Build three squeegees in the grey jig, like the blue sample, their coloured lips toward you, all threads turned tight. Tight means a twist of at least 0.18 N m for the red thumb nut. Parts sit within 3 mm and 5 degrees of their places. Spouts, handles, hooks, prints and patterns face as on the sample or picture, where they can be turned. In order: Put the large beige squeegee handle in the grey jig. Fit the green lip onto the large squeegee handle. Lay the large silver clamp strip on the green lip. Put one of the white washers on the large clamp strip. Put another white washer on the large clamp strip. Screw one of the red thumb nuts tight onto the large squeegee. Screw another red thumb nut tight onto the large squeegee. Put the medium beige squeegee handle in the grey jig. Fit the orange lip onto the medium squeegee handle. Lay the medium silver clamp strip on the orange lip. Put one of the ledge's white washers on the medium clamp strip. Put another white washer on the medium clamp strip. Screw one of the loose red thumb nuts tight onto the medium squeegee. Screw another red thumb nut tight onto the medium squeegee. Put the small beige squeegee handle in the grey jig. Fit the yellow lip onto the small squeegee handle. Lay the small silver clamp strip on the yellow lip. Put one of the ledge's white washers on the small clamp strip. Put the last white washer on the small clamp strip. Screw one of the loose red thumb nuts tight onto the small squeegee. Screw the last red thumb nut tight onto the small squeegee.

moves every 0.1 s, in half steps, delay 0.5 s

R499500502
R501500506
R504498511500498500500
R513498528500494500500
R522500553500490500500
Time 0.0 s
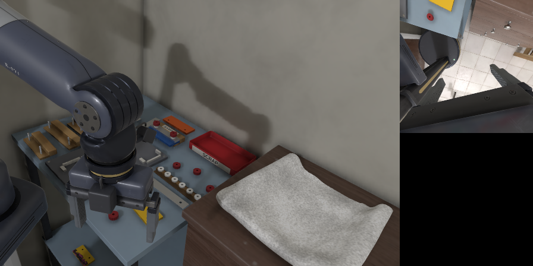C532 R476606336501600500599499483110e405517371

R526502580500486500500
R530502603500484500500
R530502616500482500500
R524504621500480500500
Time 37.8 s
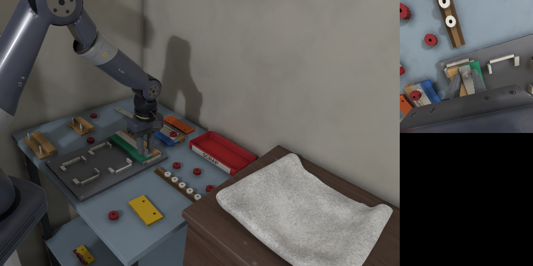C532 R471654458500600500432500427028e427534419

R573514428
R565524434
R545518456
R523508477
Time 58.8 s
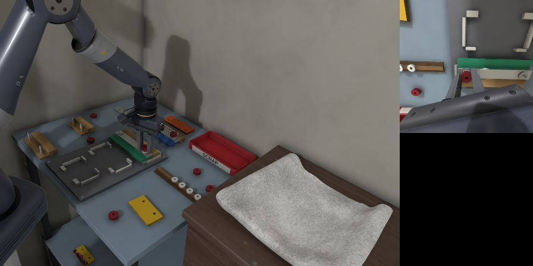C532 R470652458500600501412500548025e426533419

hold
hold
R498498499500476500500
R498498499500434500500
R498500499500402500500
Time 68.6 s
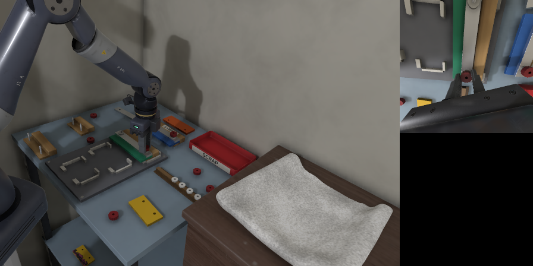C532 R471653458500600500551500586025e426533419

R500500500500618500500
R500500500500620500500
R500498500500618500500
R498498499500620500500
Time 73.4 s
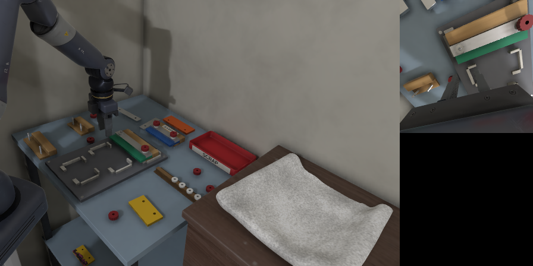C532 R432648474500600500579500439038e405527423

R486508504500470500500
R494500501501488498500
hold
hold
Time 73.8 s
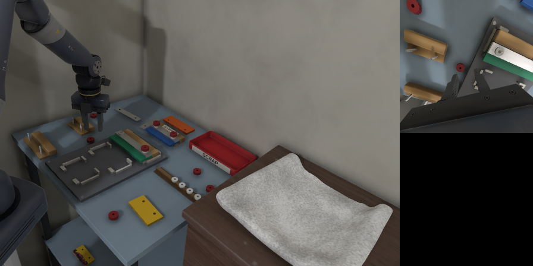C532 R421651478501600500600499509038e401528427

hold
hold
hold
R501500498
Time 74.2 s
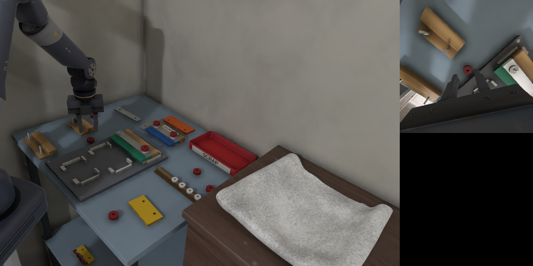C532 R418653479500600501596499529038e400528428

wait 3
R502498497
R502500497
R505502497
R505508497
R502520497
R500532497
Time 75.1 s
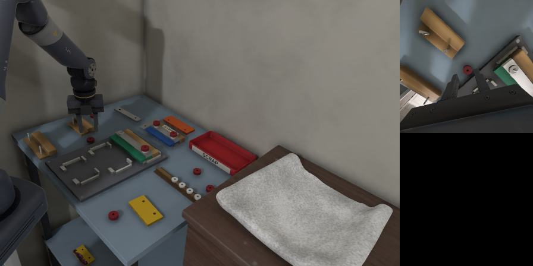C532 R418653479500600501596499529038e400529428

R501538498
R501536498
R501526498
R498514499500500500462
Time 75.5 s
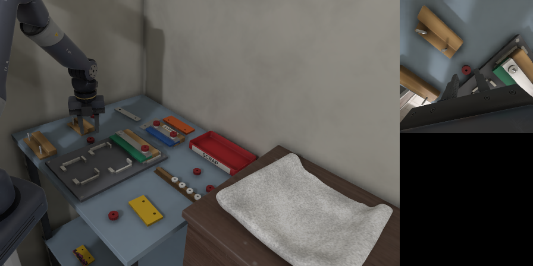C532 R419654479500600501596499529038e401529428

hold
hold
R501498498
R501498498
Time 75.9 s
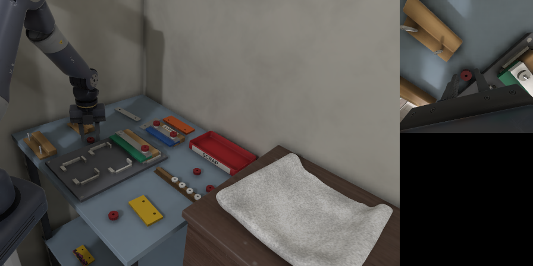C532 R419662479500600501596499529038e403533434

R501490498
R501478498500496500500
R506454499500484500500
R514434501500468500500
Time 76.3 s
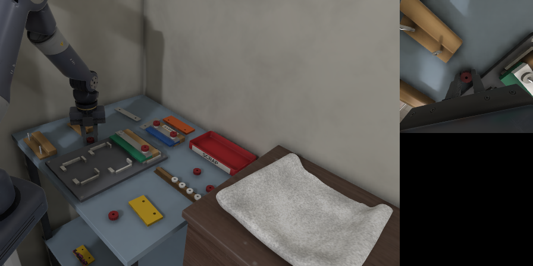C532 R419663478500600500596500529025e403534435

R529430502500440500500
R539440503500412500500
R545464505500398500500
R546486506500394500500
R547498505500394500500
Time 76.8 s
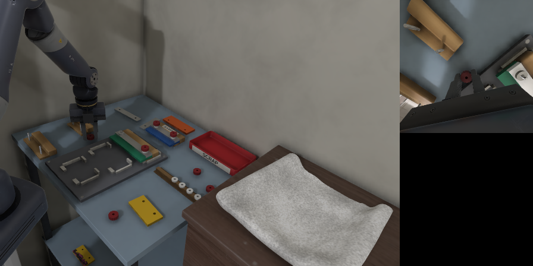C532 R420656479500600501593499537025e402529429

R546500506500392500500
R546500503500392500500
R546502503500394500500
R542506505501400498500
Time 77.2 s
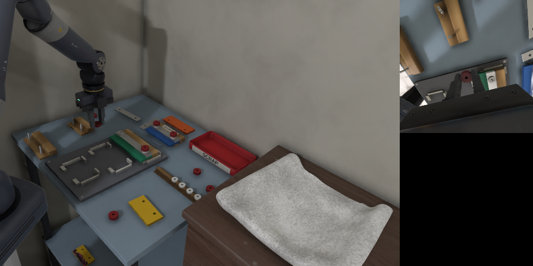C532 R428646479500600501552499585025e404528425

R537510504501410498500
R524508501501440498500
R516504500500468500500
R506500499500488500500
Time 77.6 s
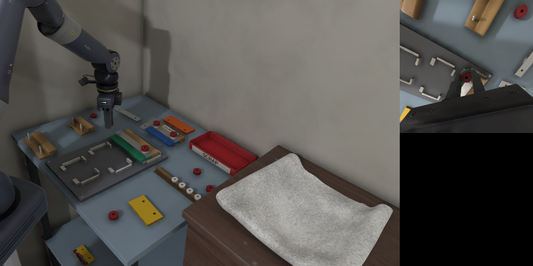C532 R438646481499600500476499597025e409530426

R500498500500496500500
R498498499
hold
hold
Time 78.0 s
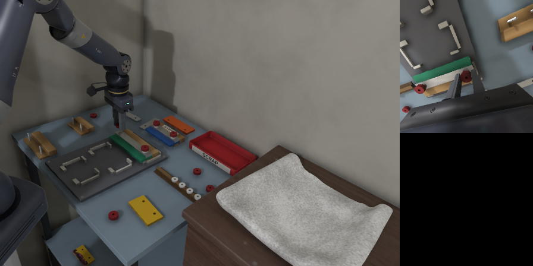C532 R445648482500600501428500570025e413532428

R500502500
R500504500
R501510498
R500514497
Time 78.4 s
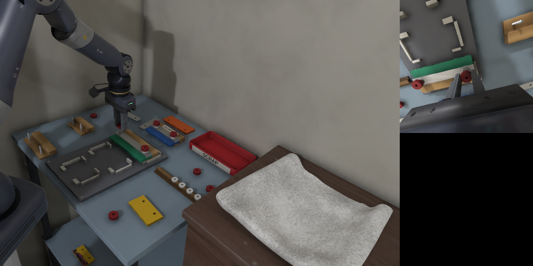C532 R446648482500600501426500567025e413532428

R500514497
R500514500
R500510500
R498506499500504500500
R500502500500528500500
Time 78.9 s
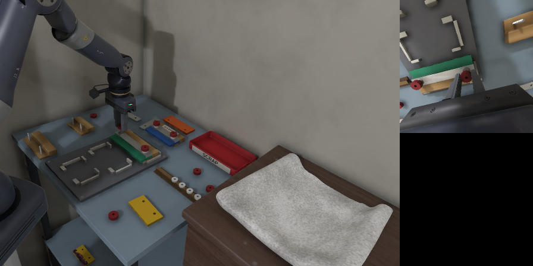C532 R446649482500600501426500567025e413533429

R500502500500558500500
R498502499500584500500
R498502499500602500500
R498502499500612500500
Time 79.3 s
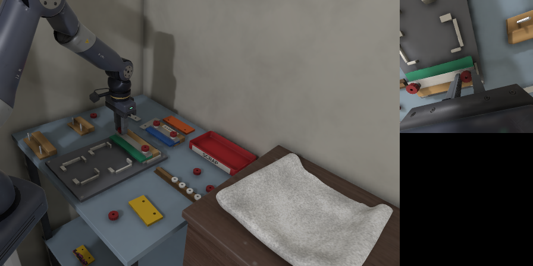C532 R446652482500600500426500568025e414534430

R498502499500612500500
R498502499500610500500
R498502499500612500500
R498502499500612500500
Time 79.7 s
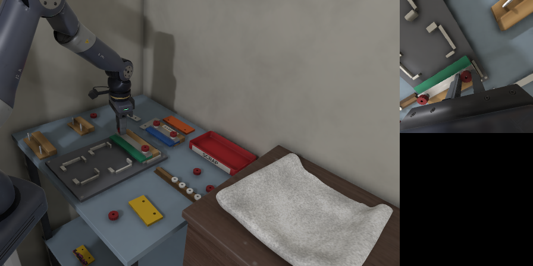C532 R446652482500600501466499594025e414534430

R498502499500612500500
R498502499500612500500
R498502499500612500500
R498502499500612500500
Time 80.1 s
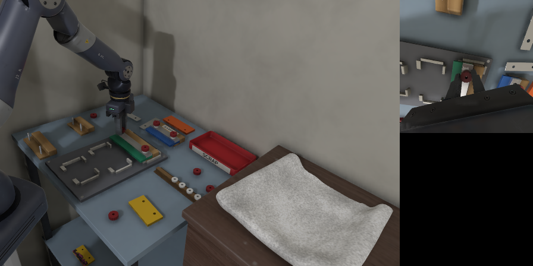C532 R446652482500600501546499589025e414534430

R498502499500612500500
R498502499500614500500
R498502499500616500500
R498502499500612500500
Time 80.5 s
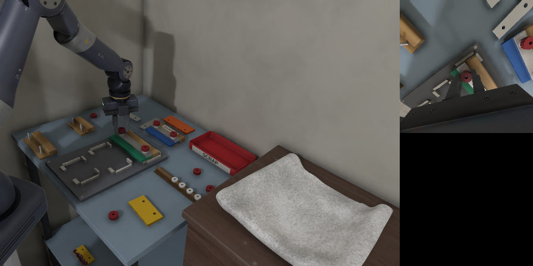C532 R446652482500600501597499526025e414534430

R500502500500614500500
R500502500502612501500
R500502500500612500500
R500502500500614500500
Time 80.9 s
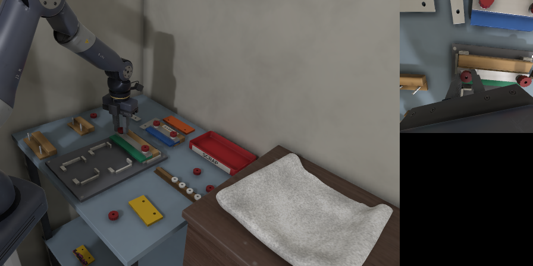C532 R446652482500600500584500446025e414534430

R500502500500612500500
R500502500500614500500
R500502500500614500500
R500502500500614500500
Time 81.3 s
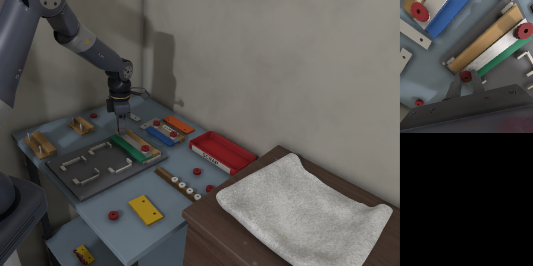C532 R446652482500600501516500401025e414534430

R500502500500612500500
R500502500500614500500
R500502500500610500500
R500502500500596500500
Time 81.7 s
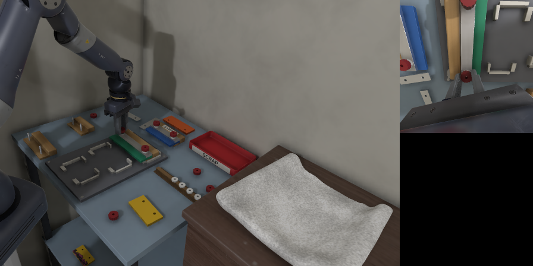C532 R446652482500600500438500422025e414534430

R500502500500576500500
R500502500500544500500
hold
hold
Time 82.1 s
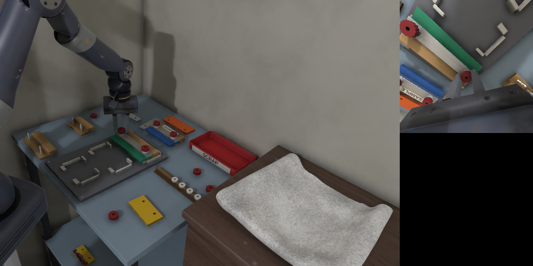C532 R446652482500600500400500493025e414534430

R500502500500502500510
R500502500500502500508
R500500497500500500500
R500498497
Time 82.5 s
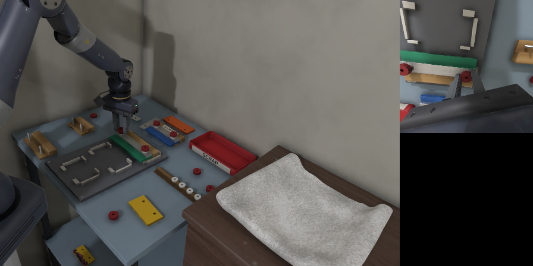C532 R446652482500600500407500537025e414534430

R500498497500492500500
R500498500500456500500
R500498500500414500500
R498500499500392500500
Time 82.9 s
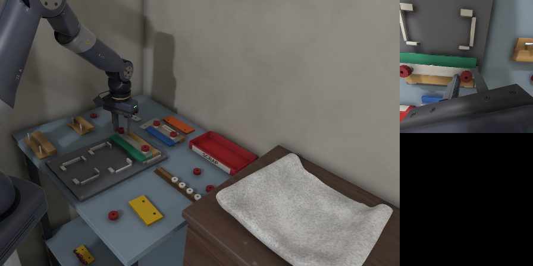C532 R446653482500600500407500538033e414534430

R500500497500384500500
R500500497500382500500
R500498497502382501500
R500498500502382501500
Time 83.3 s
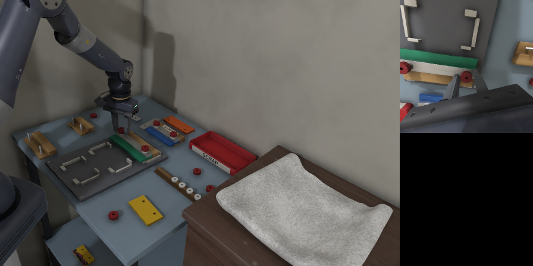C532 R446652482500600500401500516033e414534430

R500498500500380500500
R498500499500380500500
R500500497500380500500
R501498498500382500500
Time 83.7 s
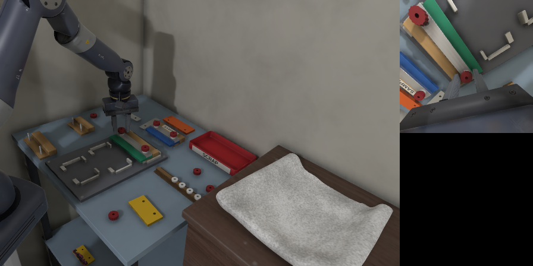C532 R446653482500600500424500435033e414534430

R500498500500380500500
R498500499500380500500
R500500497500382500500
R500498497500380500500
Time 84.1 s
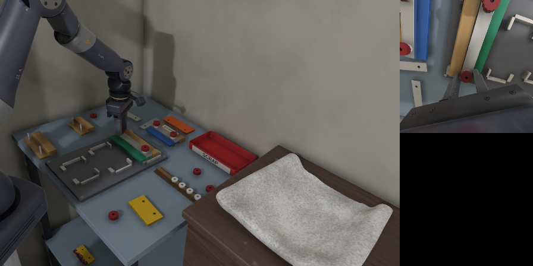C532 R446653482500600500502500400033e414534430

R500498500500382500500
R500500500500382500500
R500500497500382500500
R500498497500382500500
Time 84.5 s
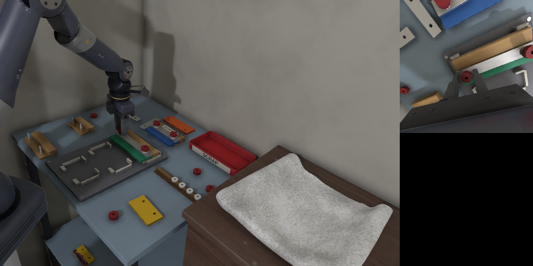C532 R446653482500600500579500439033e414534430

R500498500500382500500
R500498500500386500500
R500500497500400500467
R500500497500438500500
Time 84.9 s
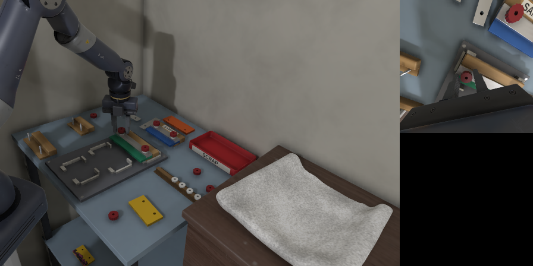C532 R446653482500600500597500523033e414534430

R498500499500476500500
hold
R500498500500506500500
R500498500500536500500
